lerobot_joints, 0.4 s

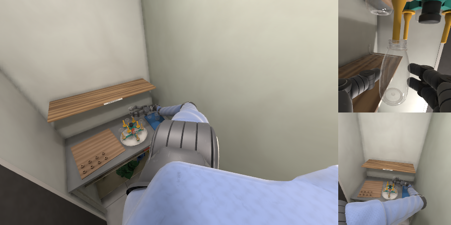R joints -6 65 -18 51 37 75 1, 633 -875 1070, 80 60 10, -60 80 0, 49, tips 0 -37 176, 15 35 178, -15 36 178. Torso joints 932. Base. Head -77 38. Camera 72 -96 1760, 18 -76 -62, -97 -23 0
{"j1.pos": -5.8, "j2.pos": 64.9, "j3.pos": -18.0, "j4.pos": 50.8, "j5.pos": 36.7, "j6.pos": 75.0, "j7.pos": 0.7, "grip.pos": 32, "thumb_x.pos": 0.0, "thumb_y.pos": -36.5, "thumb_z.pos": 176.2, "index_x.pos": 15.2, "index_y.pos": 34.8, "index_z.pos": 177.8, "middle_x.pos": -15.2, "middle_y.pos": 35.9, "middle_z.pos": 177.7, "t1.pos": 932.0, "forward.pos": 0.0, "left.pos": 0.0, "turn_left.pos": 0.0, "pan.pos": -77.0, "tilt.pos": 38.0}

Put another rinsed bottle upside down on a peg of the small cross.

{"j1.pos": 0.6, "j2.pos": 60.7, "j3.pos": -22.0, "j4.pos": 43.1, "j5.pos": 33.9, "j6.pos": 79.8, "j7.pos": -3.3, "grip.pos": 23, "thumb_x.pos": 0.0, "thumb_y.pos": -28.2, "thumb_z.pos": 174.5, "index_x.pos": 15.2, "index_y.pos": 28.9, "index_z.pos": 176.4, "middle_x.pos": -15.2, "middle_y.pos": 29.4, "middle_z.pos": 176.1, "t1.pos": 932.1, "forward.pos": -0.1, "left.pos": -0.1, "turn_left.pos": 0.0, "pan.pos": -76.9, "tilt.pos": 38.0}
